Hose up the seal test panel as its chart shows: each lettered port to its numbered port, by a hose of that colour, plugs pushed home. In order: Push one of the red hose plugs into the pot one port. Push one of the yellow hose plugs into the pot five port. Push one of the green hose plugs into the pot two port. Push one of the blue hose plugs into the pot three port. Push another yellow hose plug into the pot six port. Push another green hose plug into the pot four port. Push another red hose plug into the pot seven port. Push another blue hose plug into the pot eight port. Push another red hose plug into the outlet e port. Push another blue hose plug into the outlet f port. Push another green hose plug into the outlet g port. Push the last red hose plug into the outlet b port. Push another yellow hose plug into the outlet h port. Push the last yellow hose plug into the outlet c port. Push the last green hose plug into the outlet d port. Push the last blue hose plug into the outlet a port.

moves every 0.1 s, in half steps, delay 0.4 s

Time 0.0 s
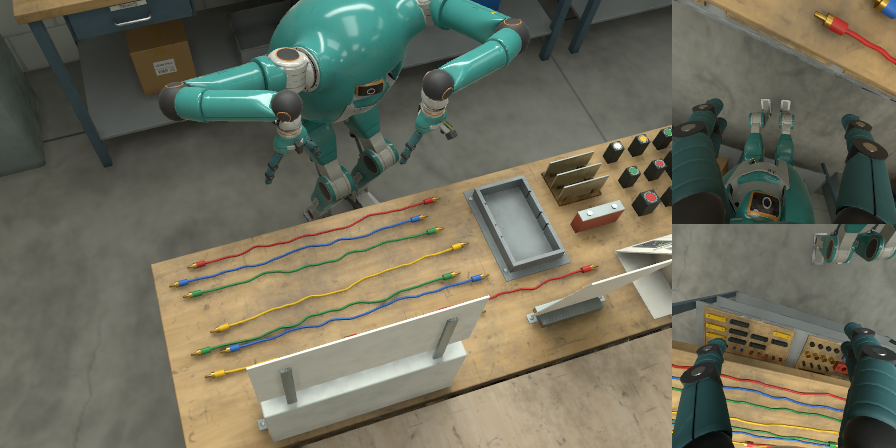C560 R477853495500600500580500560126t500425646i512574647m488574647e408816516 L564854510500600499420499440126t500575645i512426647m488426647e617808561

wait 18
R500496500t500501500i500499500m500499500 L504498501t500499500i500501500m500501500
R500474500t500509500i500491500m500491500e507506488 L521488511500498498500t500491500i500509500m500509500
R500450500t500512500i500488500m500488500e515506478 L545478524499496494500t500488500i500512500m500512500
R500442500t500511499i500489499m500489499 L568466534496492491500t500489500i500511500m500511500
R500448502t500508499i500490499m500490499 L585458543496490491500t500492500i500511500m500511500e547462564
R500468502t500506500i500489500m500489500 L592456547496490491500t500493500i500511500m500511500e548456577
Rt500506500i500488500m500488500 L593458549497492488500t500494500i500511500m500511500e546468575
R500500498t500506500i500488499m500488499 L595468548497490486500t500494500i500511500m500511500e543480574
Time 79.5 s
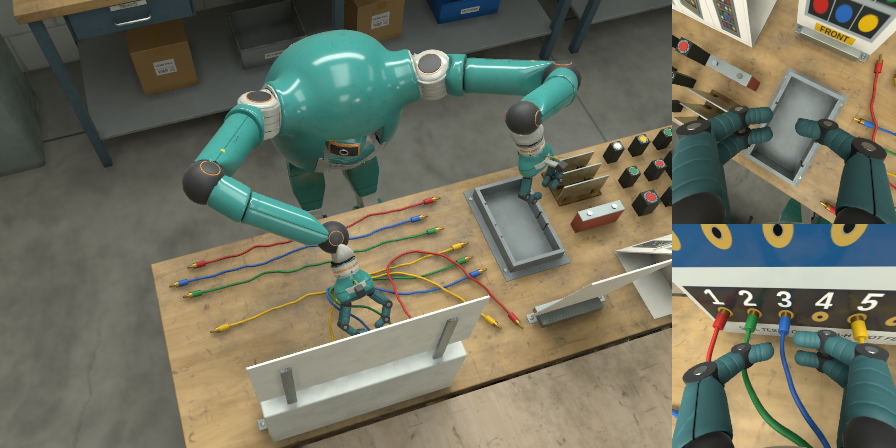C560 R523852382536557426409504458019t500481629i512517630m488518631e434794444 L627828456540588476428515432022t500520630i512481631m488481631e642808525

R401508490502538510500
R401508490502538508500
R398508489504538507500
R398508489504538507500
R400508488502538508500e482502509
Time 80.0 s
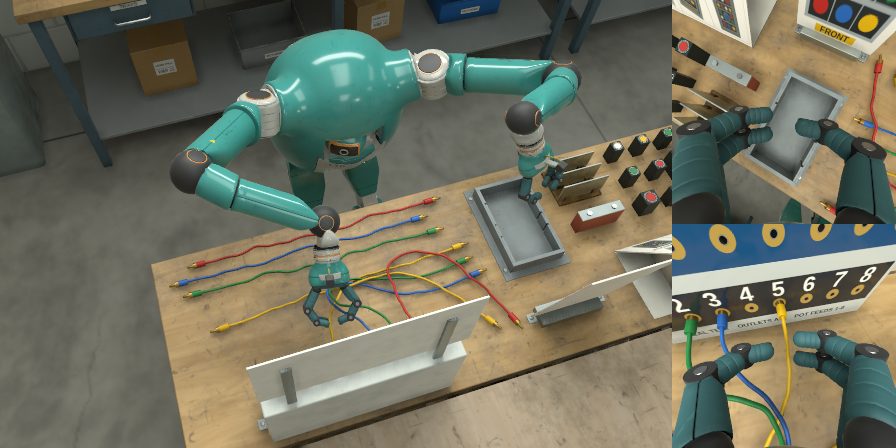C560 R500849383506561421400498491019t500481630i512517630m488517631e428791448 L627828456540588476428515432022t500520630i512481631m488481631e642808525

R402508489502536508500e485502508
R402508489502536508500e485506506
R408512494502538510500
R416516503502538510500
R435520510502538508500
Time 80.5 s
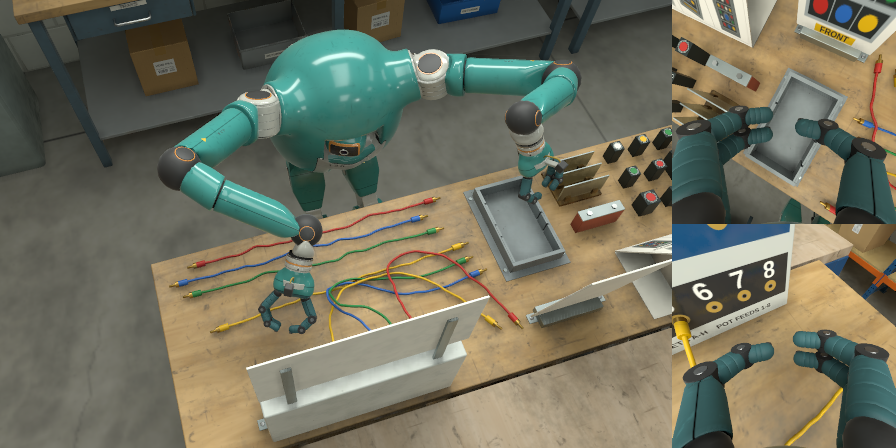C560 R472851381475562426404491525019t500481630i512517630m488517631e421792450 L627828456540588476428515432022t500520630i512481631m488481631e642808525

R449524517502538508500
R463528524502536508500
R468532529504536507500
R473532532504536507500
R475532531502536508500e529508482
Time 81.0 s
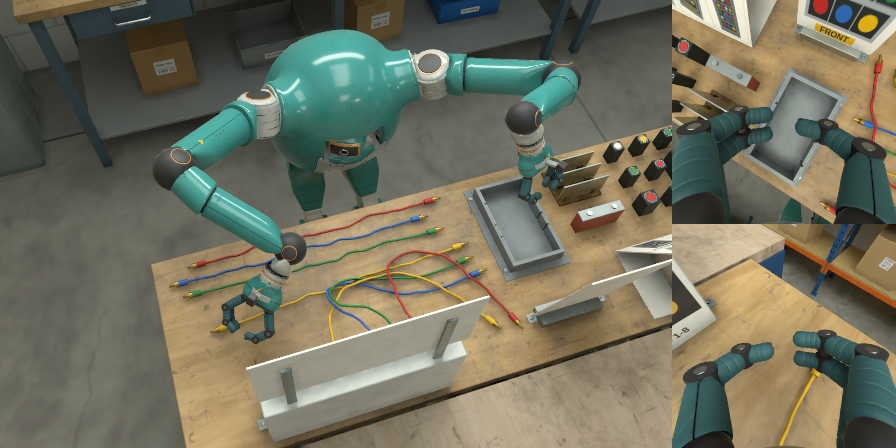C560 R448855381447561441419484556019t500481630i512517630m488517631e419794451 L627828456540588476428515432022t500520630i512481631m488481631e642808525

R482526525501528506500
R488516517501520504500
R492508510
hold
hold
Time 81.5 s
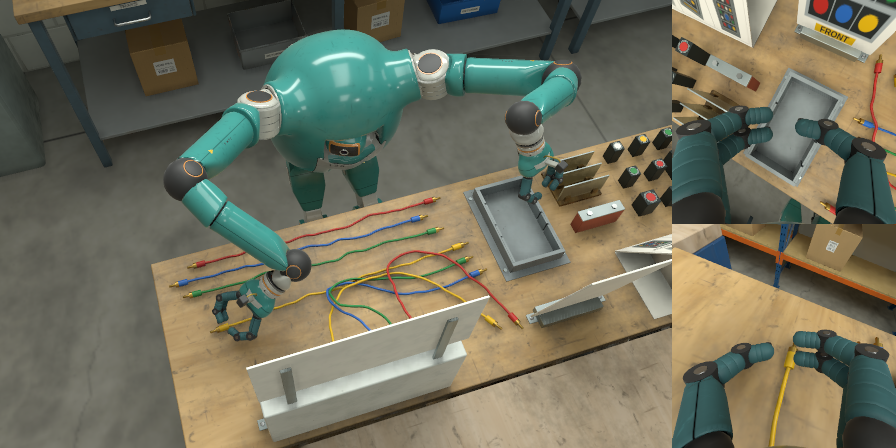C560 R439863389427558464443477579019t500481630i512517630m488517631e425797446 L627828456540588476428515432022t500520630i512481631m488481631e642808525

hold
R500520498t500499500i500502500m500502500
R498540499
R498544499
R500534500t500499500
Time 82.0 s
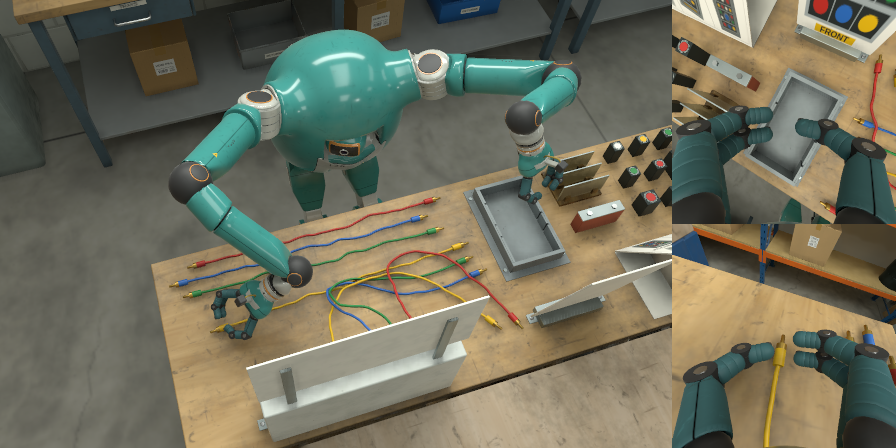C560 R437865391423557471451476584019t500481630i512517630m488517631e427798445 L627828456540588476428515432022t500520630i512481631m488481631e642808525

R500518500
hold
hold
hold
R500504500t500505501i500495500m500495500
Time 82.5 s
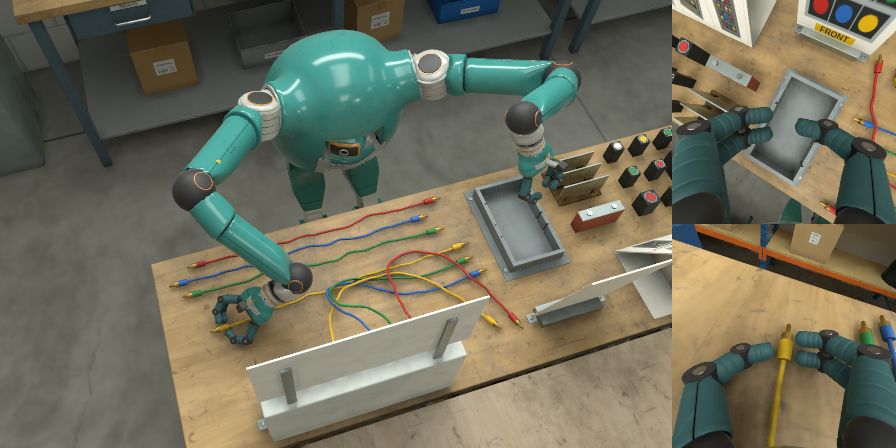C560 R437873391423556470451476584021t500481629i512519631m488519631e428802443 L627828456540588476428515432022t500520630i512481631m488481631e642808525

R500502500
Ri500495500m500495500
Rt500503500i500495500m500495500
Rt500503500i500495500m500495500
Rt500503500i500495500m500495500
Rt500499500i500495500m500499500
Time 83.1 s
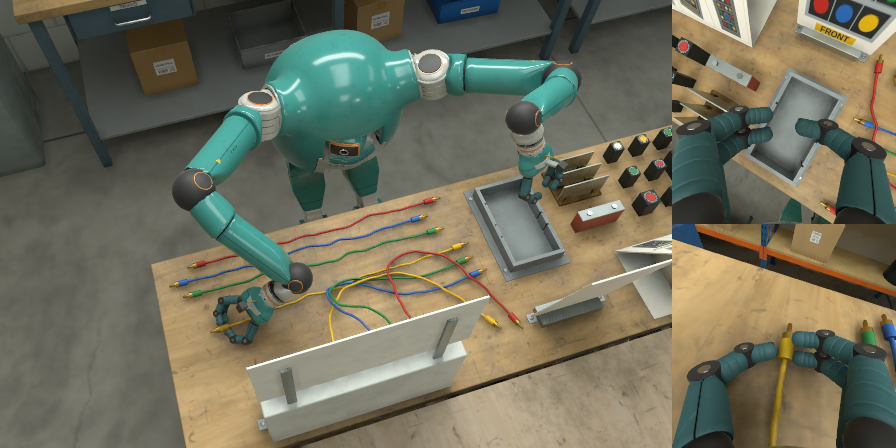C560 R437873391423557470450477584013t500485630i512515631m488515631e428802443 L627828456540588476428515432022t500520630i512481631m488481631e642808525

Rt500498499i500495500
Rt500500499i500500499m500498499
Rt500508496i500496497m500493497
Rt500515491i500491493m500487493
Rt500518488i500488492m500483491
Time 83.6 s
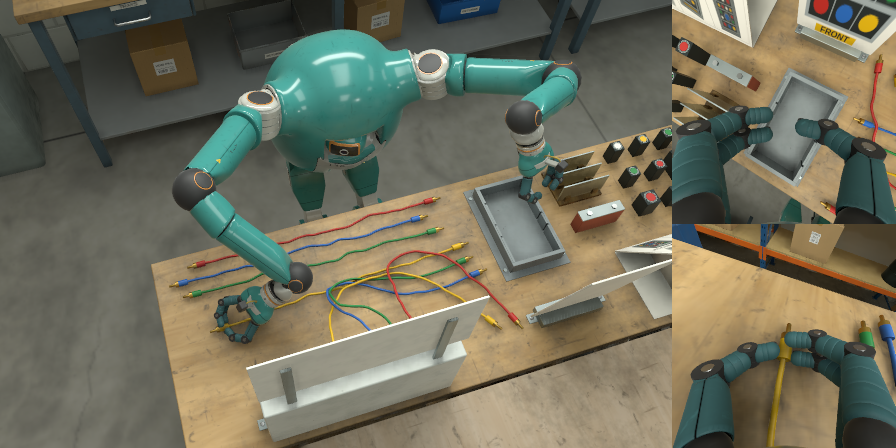C560 R437873391423557471451476584007t500486630i512508631m488514631e428802443 L627828456540588476428514432022t500520630i512481631m488481631e642808525

R500500500t500516488m500482490
R498498500t500517488i500494497m500480489
R498490500i500495498m500479488
R500468498t500514491i500497499m500481490
R503450495500498500500t500510493i500500501m500484491
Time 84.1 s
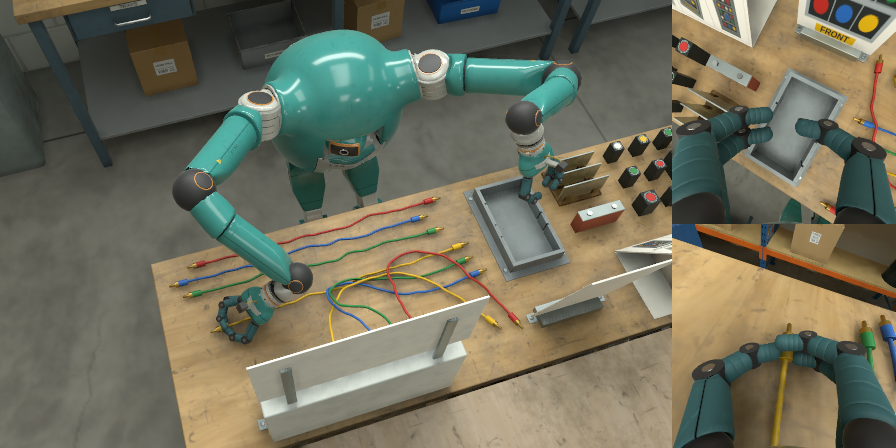C560 R437873391423557471450476583001t500489629i512499625m488515631e428802443 L627828456540588476428515432022t500520630i512481631m488481631e642808525

R508450490499486496500t500507495i500502501m500486493
R511460485500474494500
R511464479500468492500
R514464474498464490500
R518464473497462488500
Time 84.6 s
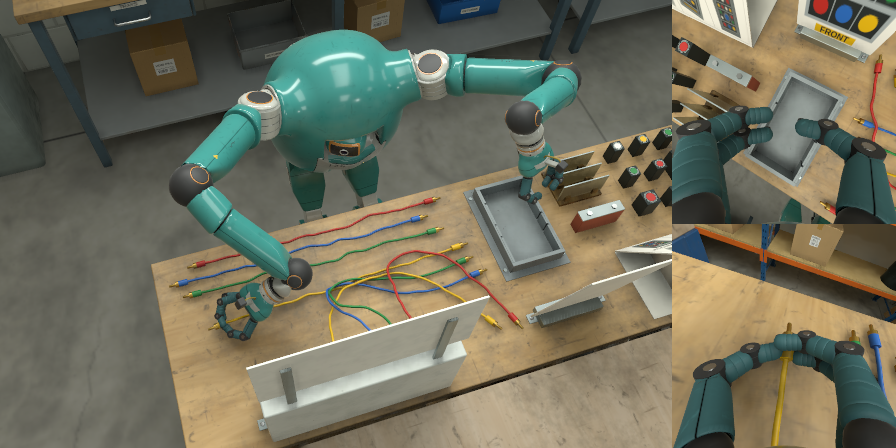C560 R437866390424557469449476583000t500490630i512499626m488515632e427800444 L627828456540588476428515432022t500520630i512481631m488481631e642808525

R522466474498462490500e464486530
R527470475498464490500
R530472478500464490500
R532476480500462490500
R534478481497462488500
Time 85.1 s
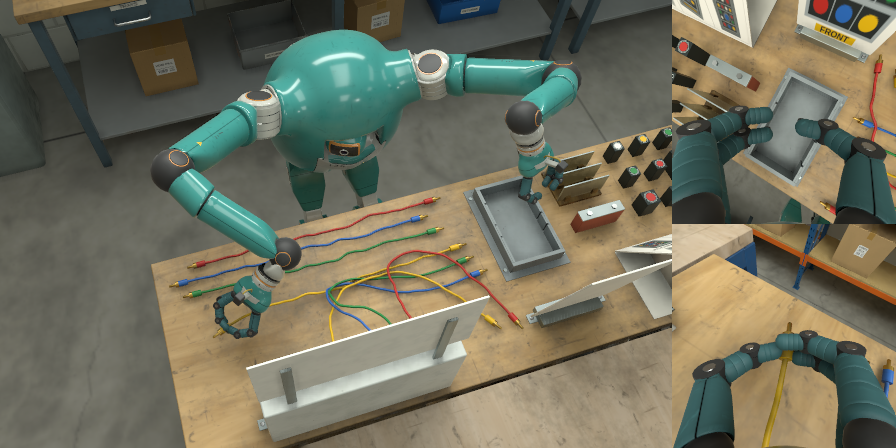C560 R442856384443562447424483562001t500489630i512500627m488515632e417796451 L627828456540588476428514432022t500520630i512481631m488481631e642808525

R539480482497464488500
R541482483500464490500
R542486485500462490500
R542490487497462488500
R545492491497462488500t500509494i500499500
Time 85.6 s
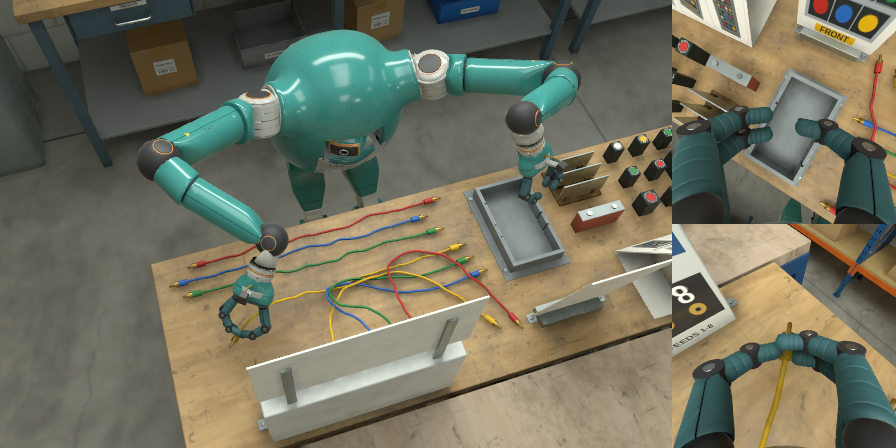C560 R451849377470565431406492533001t500489630i512500627m488515632e409795457 L627828456540588476428515432022t500520630i512481631m488481631e642808525

R546496493499464488500t500510493i500498499m500485491
R549502496500462490500t500507495i500500501m500487493e492500508
R551506498500462490500
R552508501497462488500
R550514502497464488500t500509494i500499499m500485492
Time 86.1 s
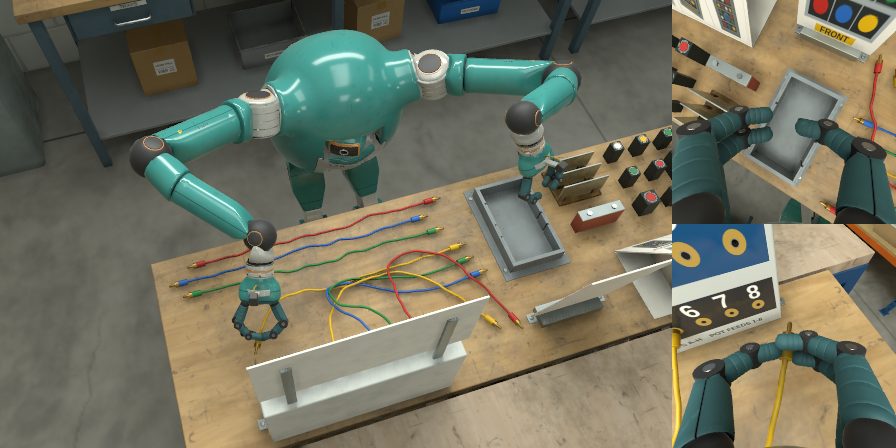C560 R464846374501566424400501500001t500489630i512500627m488515632e404797461 L627828456540588476428515432022t500520630i512481631m488481631e642808525

R548518500500464490500m500486492
R545518497500468490500t500507495i500501500m500487493
R546522493499480494500t500508495i500499500m500486492
R548528488500492498500t500507495i500501500
R548530484m500487493
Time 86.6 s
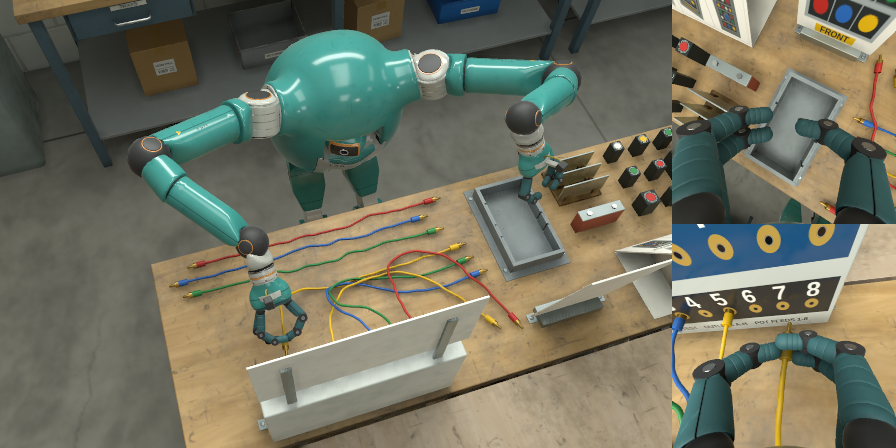C560 R478848374532563429406510466001t500489630i512500627m488515632e402798462 L627828456540588476428515432022t500520630i512481631m488481631e642808525

R539530482
R522518490
R507506496
R500500500
hold
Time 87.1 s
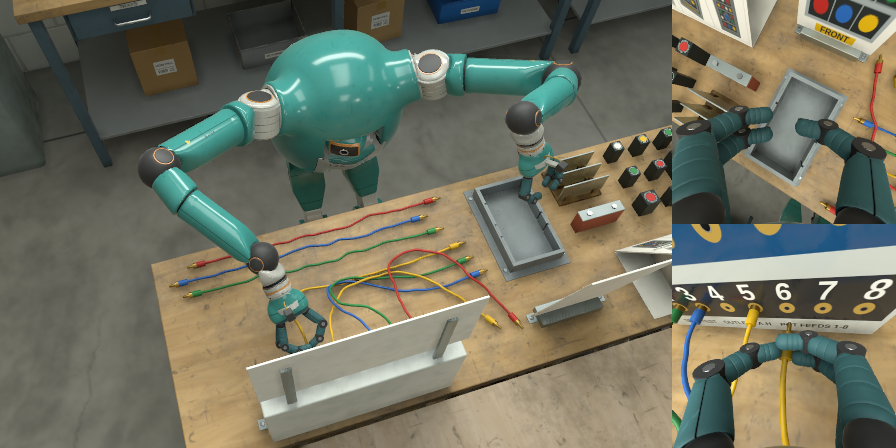C560 R490855371543561434412513455001t500489630i512501627m488515632e408800455 L627828456540588476428515432022t500520630i512481631m488481631e642808525

R502500500
R503500489496504499500
R505500480493506498500e512500491
R507500480495504497500
R508500482496502499500
R506500482
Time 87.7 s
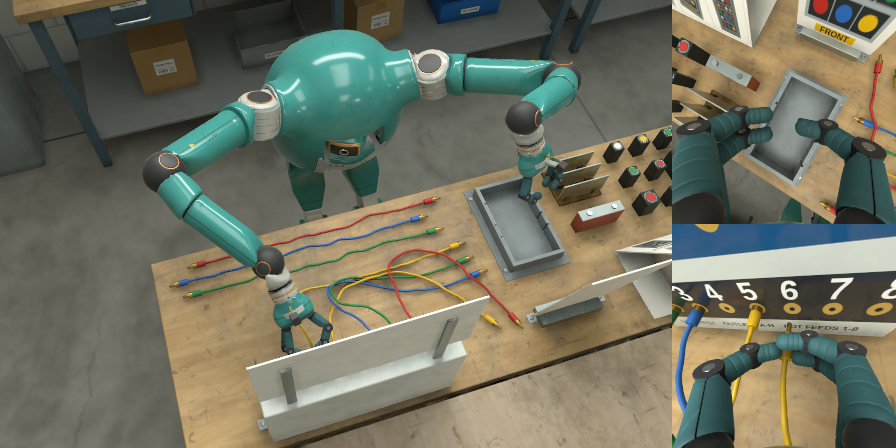C560 R492857370543561434412513455001t500489630i512501627m488515632e411800453 L627828456540588476428515432022t500520630i512481631m488481631e642808525

R504500484
hold
Rt500508495i500499500m500486492
Rt500510494i500497499m500484491
Rt500512493i500496498m500483490
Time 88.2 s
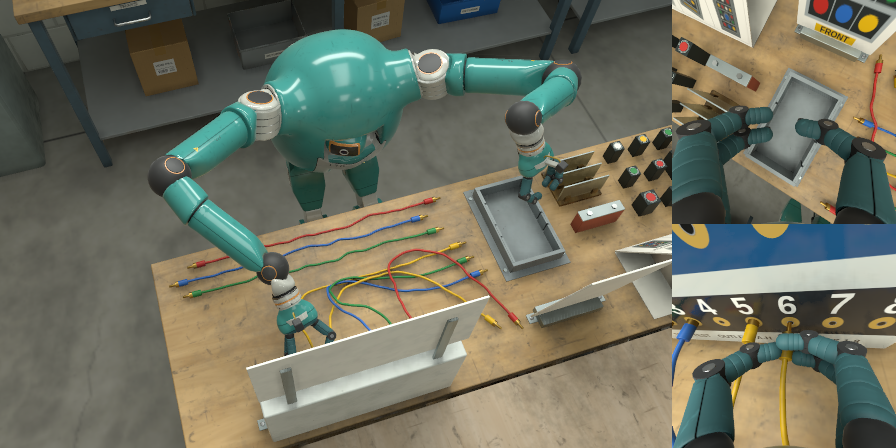C560 R494857365542558430411512457001t500489630i512501627m488515632e415801450 L627828456540588476428515432022t500520630i512481631m488481631e642808525

Rt500514491i500495497m500482489
Rt500516489i500494496m500480487
R502498491m500479487
R504498484t500517488
R507498480i500494496m500478486
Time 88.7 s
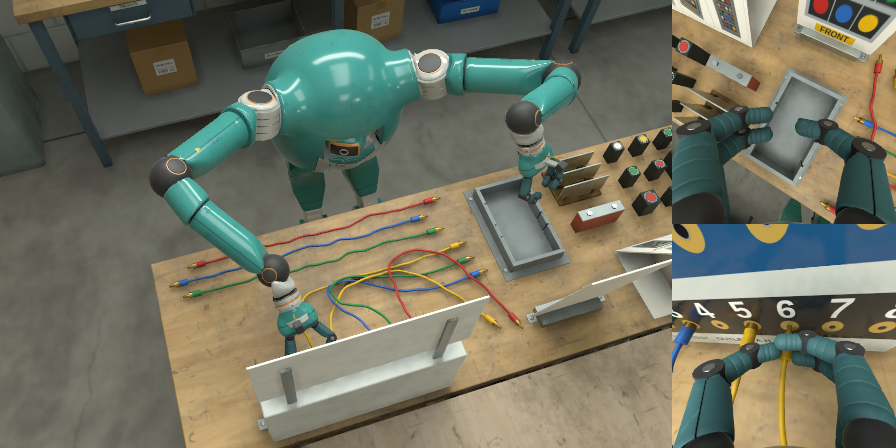C560 R494857364542558430411512457000t500489630i512499626m488514632e415801450 L627828456540588476428515432022t500520630i512481631m488481631e642808525

R507500480
R507498478
R506496476
R507496478
R507496480t500518487m500480490
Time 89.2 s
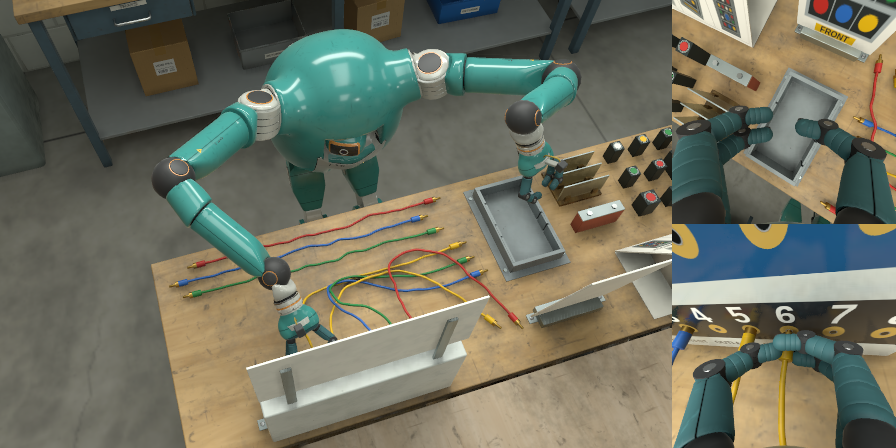C560 R495857362542558430411512457000t500490630i512498626m488514631e417801449 L627827457540588476428515432022t500520630i512481631m488481631e642808525

R505496480
R503496481
hold
hold
hold
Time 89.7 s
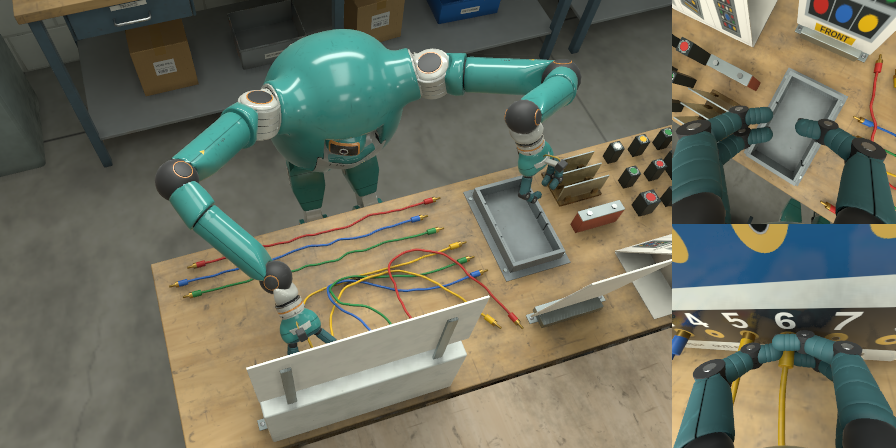C560 R496857360542558430411512457000t500491628i512497626m488514631e419801448 L627827457540588476428514432022t500520630i512481631m488481631e642808525

R500496494t500511493i500497498m500486494
R501496498t500503499i500499500m500496499
R502498500t500499500i500501500m500501500
R502498501t500497500i500503500m500502500
Rt500496500i500504500m500503500
R499498502t500494500i500508500m500504499
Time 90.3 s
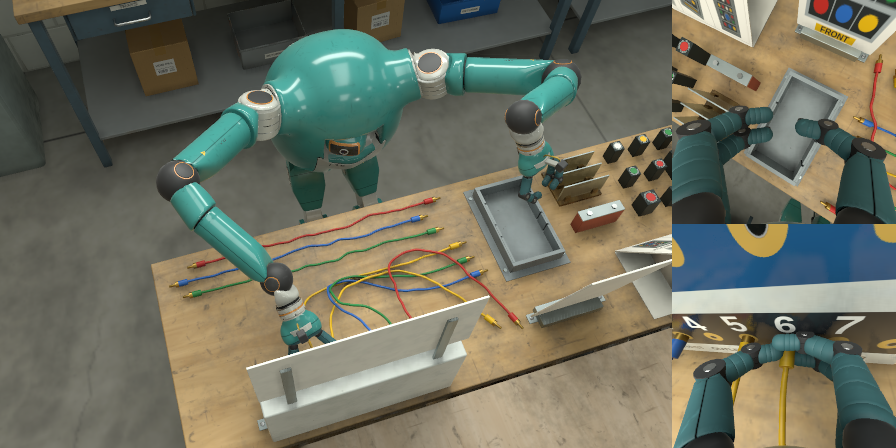C560 R496857359542558430410512457000t500491628i512497626m488514631e419801447 L627827457540588476428514432022t500520630i512481631m488481631e642808525

R494492518t500494501i500514503m500505499
R486486534500502500500i500514504m500504499
R477474541500512502500m500500499e471484526
R468466537503520505500i500506502m500496500
R459466535504528507500
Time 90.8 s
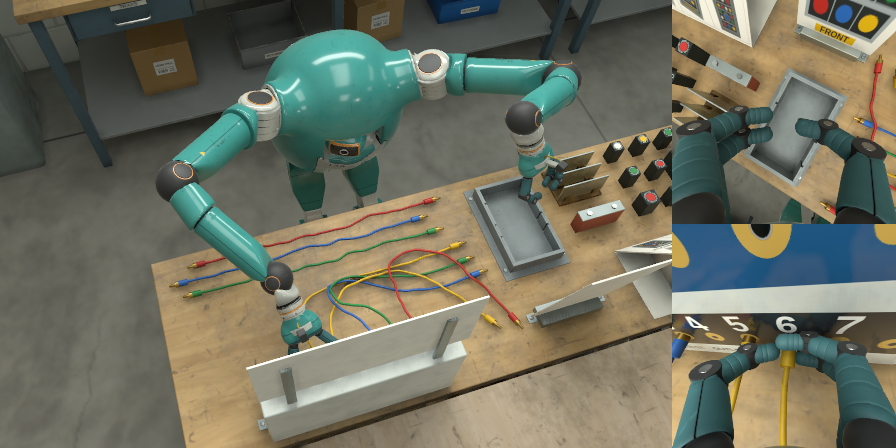C560 R496857359542558430411512457007t500486628i512502626m488519632e418801448 L627828456540588476428515432022t500520630i512481631m488481631e642808525

R449470535504534507500
R442482533502536510500m500498500
R439496530502534510500
R439506528504534509500
R436510526504536509500
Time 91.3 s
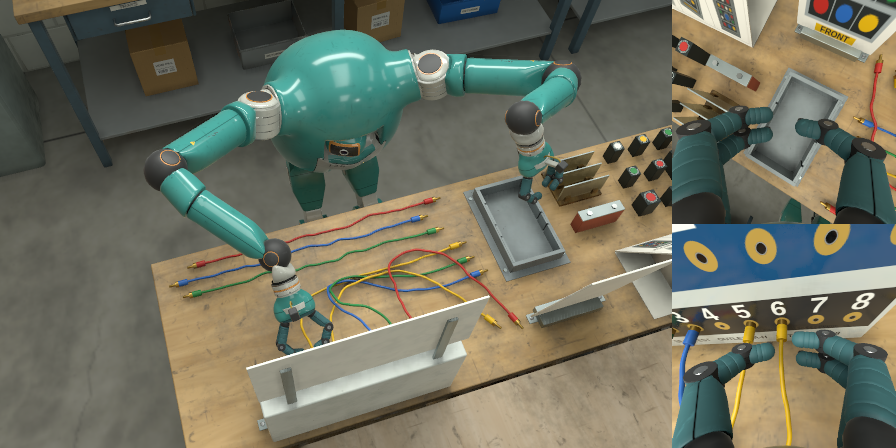C560 R489850369530560426405510469018t500482629i512516630m488519631e412798454 L627828456540588476428515432022t500520630i512481631m488481631e642808525

R436508526504536509500e498492507
R436508526502536510500
R437508528502534510500
R436510526504534509500
R436510526504536509500
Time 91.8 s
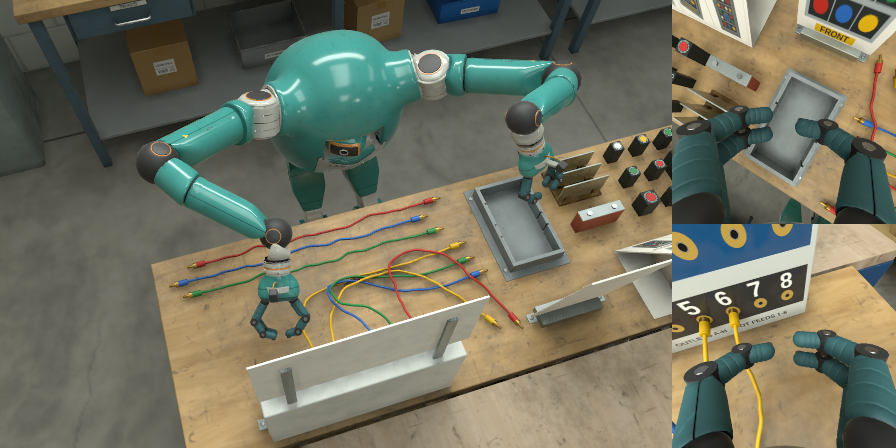C560 R472849377501563423400503501018t500482629i512517630m488517631e408797457 L627828456540588476428515432022t500520630i512481631m488481631e642808525

R436510526504536509500
R439510528502536510500
R439512530502534510500
R442516533504534509500e503500497
R443518537504536509500e505496497
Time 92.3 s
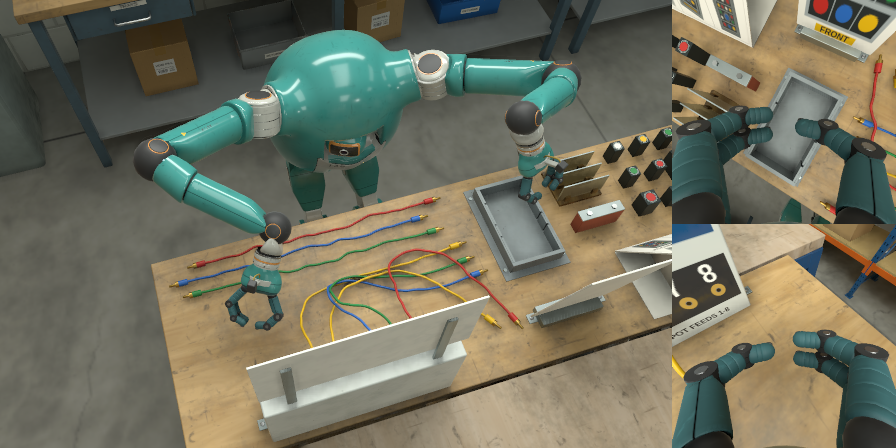C560 R454852385471564429406495533018t500482629i512517630m488517631e406797459 L627828456540588476428515432022t500520630i512481631m488481631e642808525

R448518540502536510500
R452522545504536509500
R453526549504534509500
R455528552504534509500
R457526552502534510500
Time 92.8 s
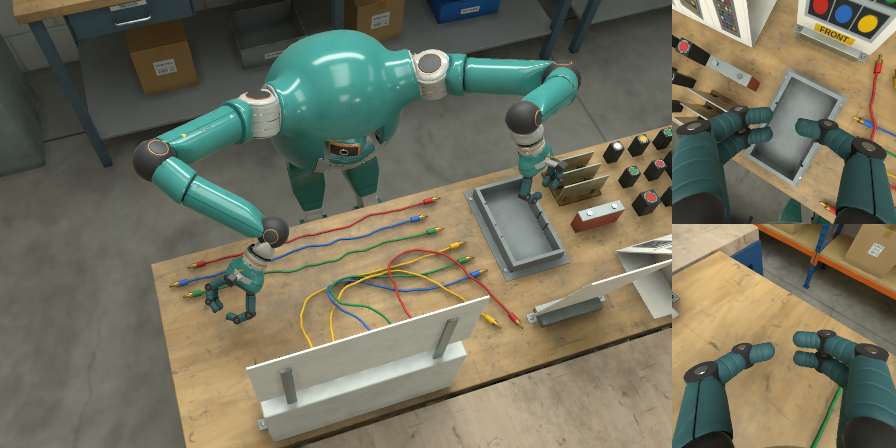C560 R437855394446563445422486561018t500482629i512517630m488517631e406797459 L627827456540588476428514432022t500520630i512481631m488481631e642808525

R461526549502532508500
R469522541503526505500
R478514528503518503500
R487508516501510504500
R495502505500504502500
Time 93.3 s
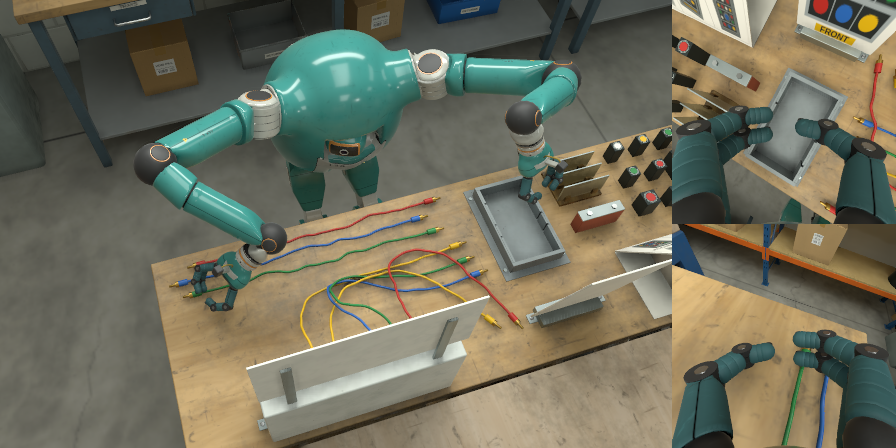C560 R424862407426559467446478582018t500482629i512517630m488517631e406799457 L627828456540588476428515432022t500520630i512481631m488481631e642808525

R500500500
hold
R500504498t500498500i500502500m500502500
R499520496500496500500e505498497
R499536494500494500500i500502500
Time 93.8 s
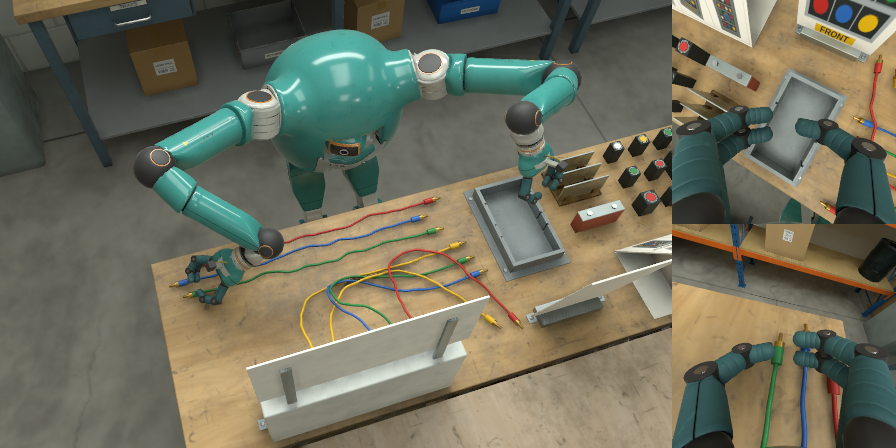C560 R419865414420557479460475588018t500482629i512517630m488517631e405801457 L627828456540588476428515432022t500520630i512481631m488481631e642808525

R499538494
R497534497
R500520500
hold
R499506502502498500500
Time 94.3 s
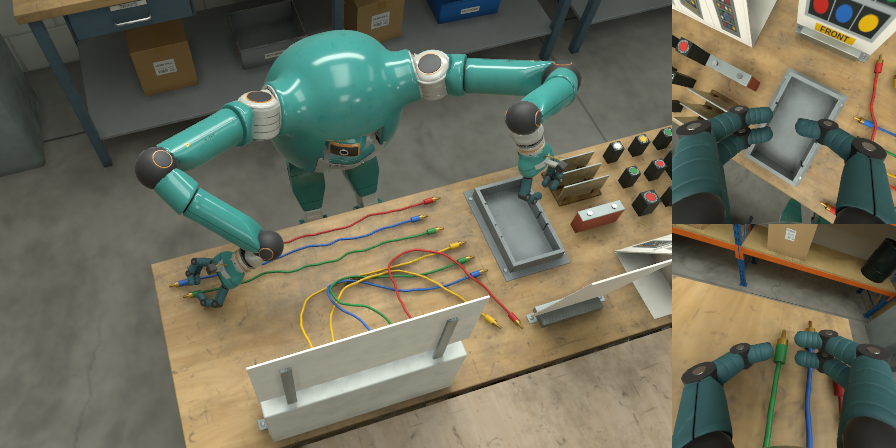C560 R419869414421556477458475587021t500480629i512518631m488518631e407801456 L627828456540588476428515432022t500520630i512481631m488481631e642808525

Rt500498501
hold
Rt500504501i500496500m500496500
R500504500t500505501i500495500m500495500
R498502500i500495500m500495500
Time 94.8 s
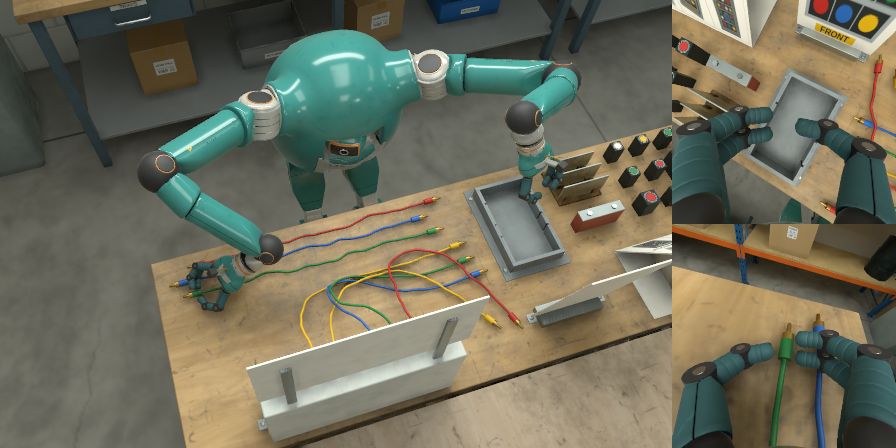C560 R419873413421557477457477587021t500481629i512519631m488519631e407803455 L627828456540588476428514432022t500520630i512481631m488481631e642808525

Rt500504500i500495500m500495500
Rt500503500i500495500m500495500
Rt500503500i500495500m500495500
Rt500498500i500495500m500500499
Rt500498499i500495500m500501500
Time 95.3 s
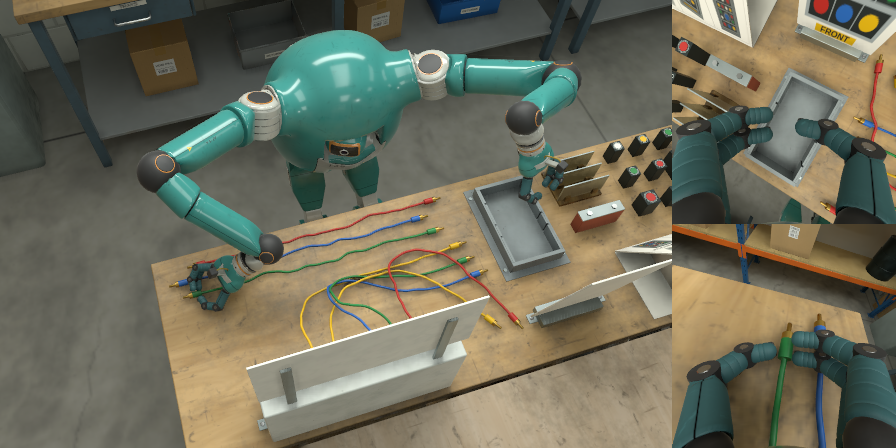C560 R419873413421557476457476587013t500484630i512515631m488515631e407803455 L627828456540588476428515432022t500520630i512481631m488481631e642808525

Ri500495500
Rt500507496i500496497m500494498
Rt500514492i500492494m500489495
Rt500518488i500489491m500484491
Rt500517489i500492494
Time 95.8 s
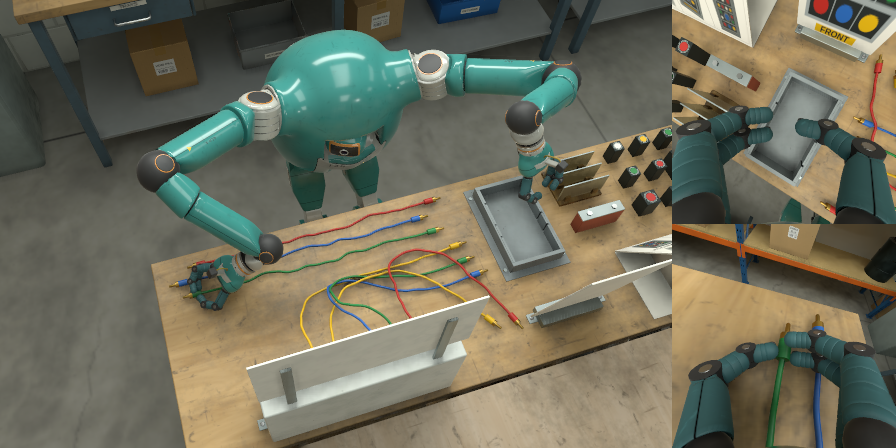C560 R418873413421557477457475587008t500485630i512508631m488513630e407803455 L627828456540588476428515432022t500520630i512481631m488481631e642808525

R498500500i500494497m500481490
R498496500t500516490
R498490500t500516489i500494497m500480489
R501470498t500513491i500496498m500481490
R505452495500498500500t500510494i500499500m500484492
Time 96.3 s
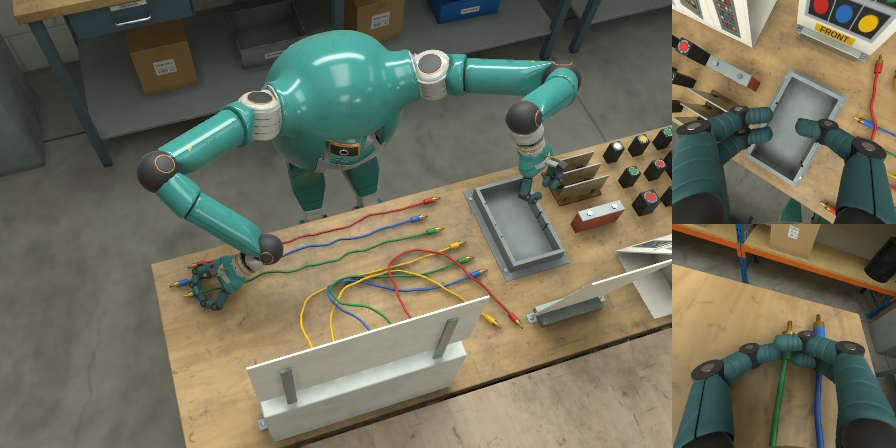C560 R419873413421557477457475587000t500489628i512499625m488514631e407803455 L627828456540588476428515432022t500520630i512481631m488481631e642808525

R510452481500488500500t500507496i500501501m500486494
R514460466502476500500
R519466454501470498500m500487493
R522466447501466498500
R525466444502464500500e494490510
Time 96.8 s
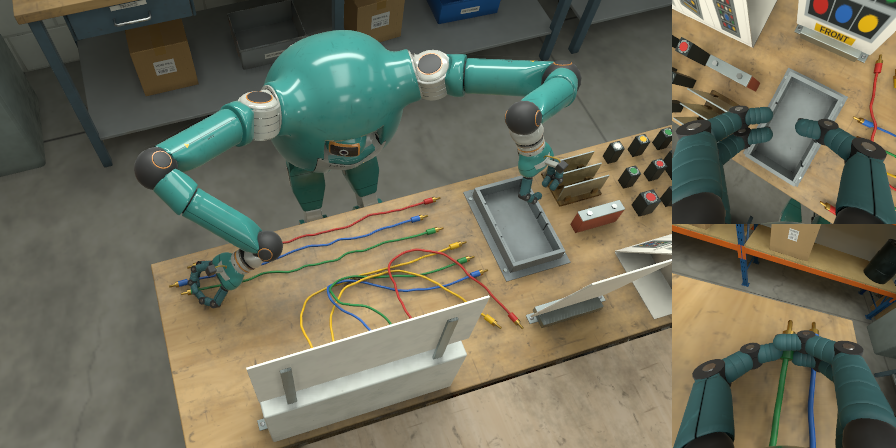C560 R419867413421557476456475587000t500490629i512498626m488514632e406801457 L627828456540588476428515432022t500520630i512481631m488481631e642808525

R528468446502462500500e496490509
R532470449501462498500e495488512
R533474452501464498500t500509494m500486492e494494510
R536476456501464498500t500508495m500487493
R539478459501462498500
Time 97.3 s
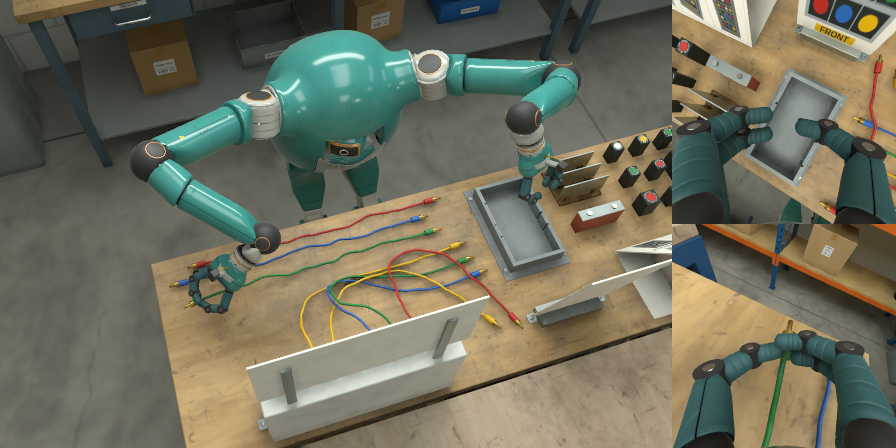C560 R424858400431558457434475571000t500489630i512499627m488514632e403799460 L627827456540588476428515432022t500520630i512481631m488481631e642808525

R542480463501462498500
R545482464501464498500
R547484465501464498500
R548486471501462498500
R549490475502462500500
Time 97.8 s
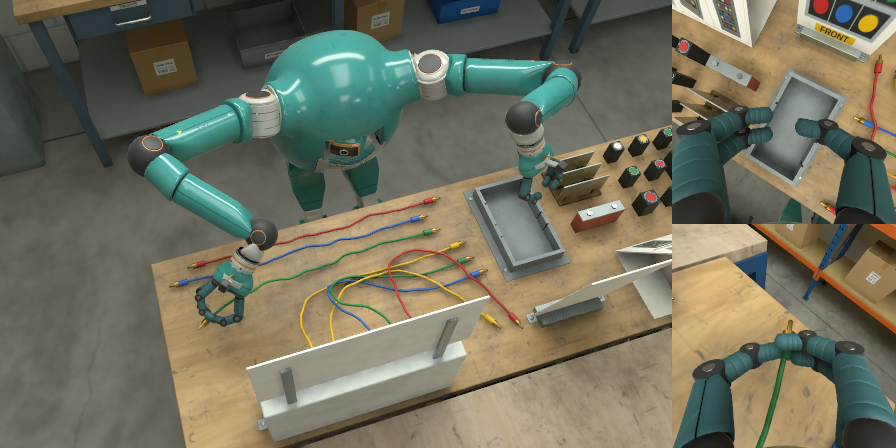C560 R434851387450560438414475544000t500489630i512499627m488514632e402798462 L627828456540588476428515432022t500520630i512481631m488481631e642808525

R555492480504464499500
R573494486503466497500e518486489
R593498491501468498500
R603502499501472498500
R605510509501472498500
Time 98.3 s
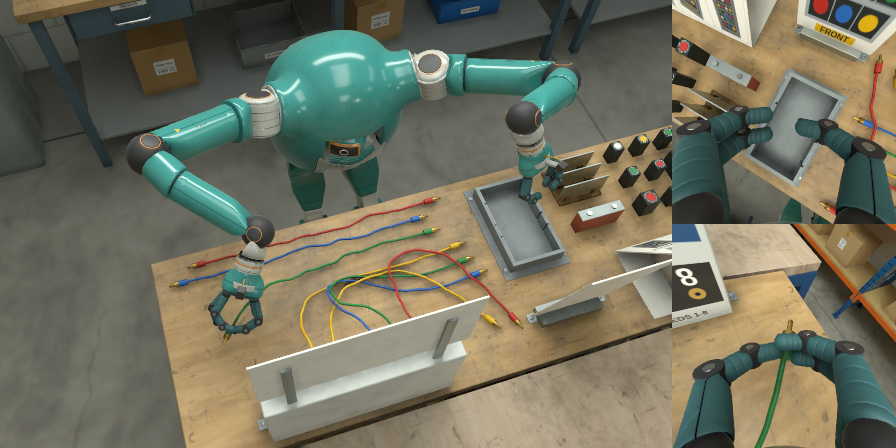C560 R447846378475562426404476513000t500489630i512499627m488514632e402798463 L627828456540588476428515432022t500520630i512481631m488481631e642808525

R604510513501472498500t500507496
R605510515501472498500e547486474
R605510515501472498500e551484475
R602510513502472500500e551492473
R595512509502474500500e549496473
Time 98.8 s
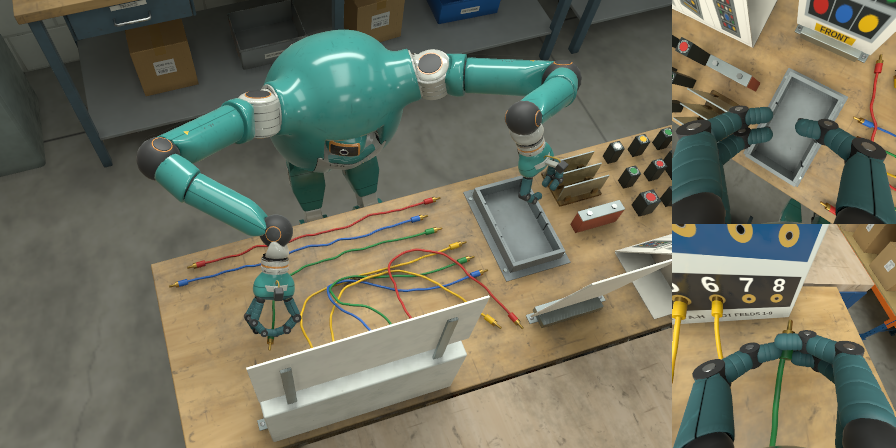C560 R472847377497564423404477485000t500489630i512499627m488514632e410794457 L627828456540588476428515432022t500520630i512481631m488481631e642808525

R583518504501478498500e548500476
R569522495501486498500e548504476
R557528488e549508475
R546528484
R535528485
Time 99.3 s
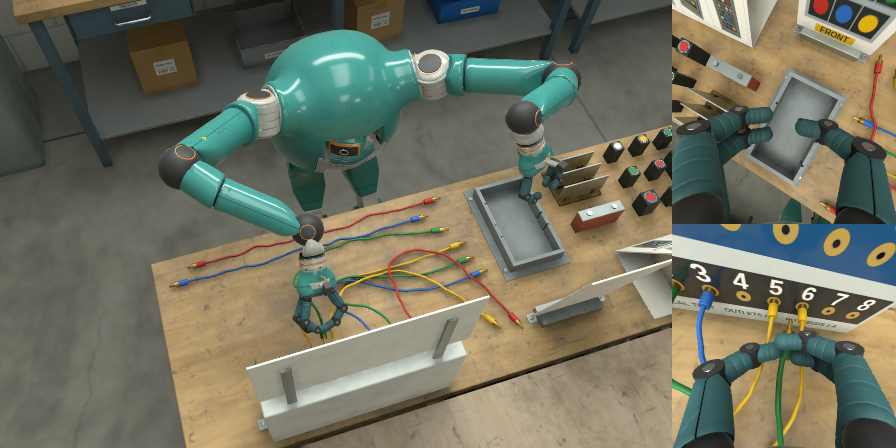C560 R500849380517565426411478461000t500489630i512499627m488514632e423791450 L627827456540588476428515432022t500520630i512481631m488481631e642808525

R522514490
hold
R500500500t500509494i500499500m500488495
hold
R500500498
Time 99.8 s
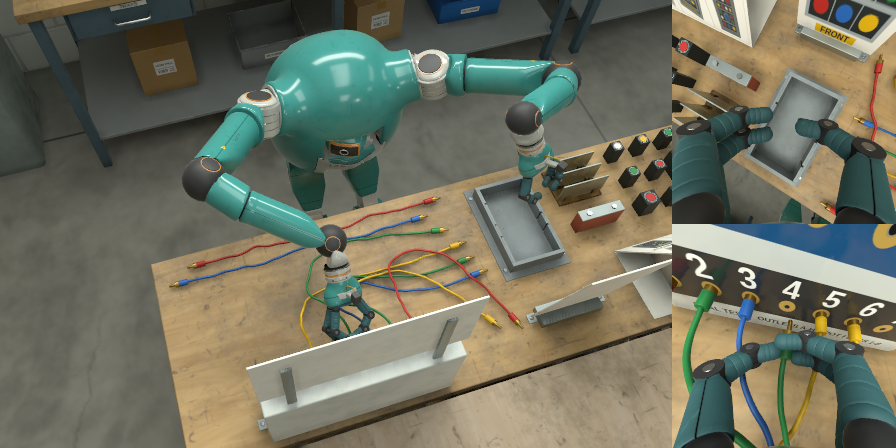C560 R514856377522565427413479455000t500489630i512499627m488514632e436794444 L627828456540588476428515432022t500520630i512481631m488481631e642808525

R501502487505500503500
R505504478511502503500
R509504477511502503500
R508500482507500502500
R504500484
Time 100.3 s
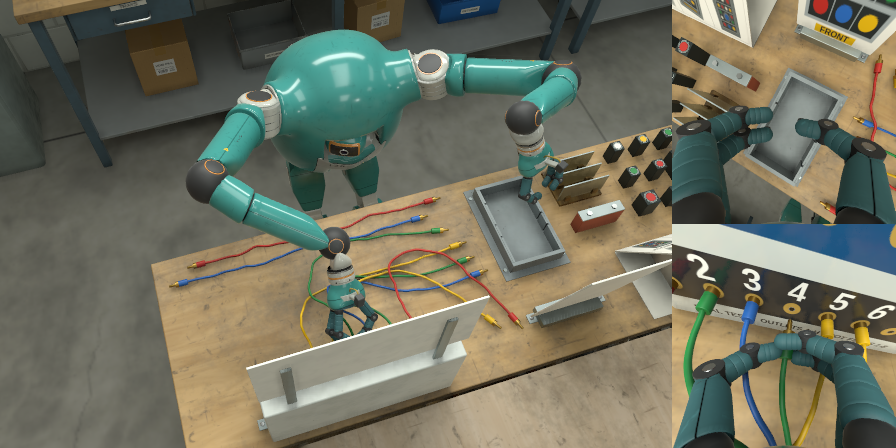C560 R516857377522565427413479455000t500489630i512499628m488514633e437794443 L627828456540588476428515432022t500520630i512481631m488481631e642808525

R505500486
R502500491
Rt500510494i500498499m500487494
Rt500512492i500497498m500485492
Rt500514491i500496497m500484491
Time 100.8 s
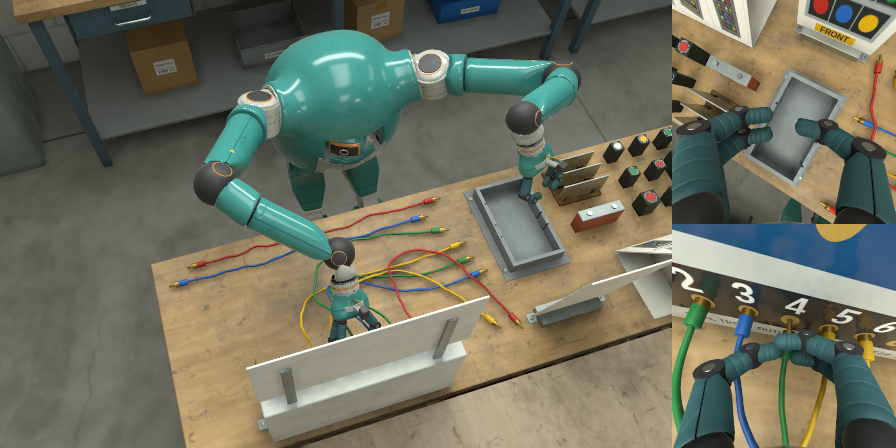C560 R517858371520570432413480454000t500489630i512499628m488514633e441795442 L627828456540588476428515432022t500520630i512481631m488481631e642808525

Rt500516489i500495496m500482490
Rt500517488i500493495m500481489
R502500491t500519486i500492495m500479488
R503500487
R504500484
R502500485i500493494m500478487
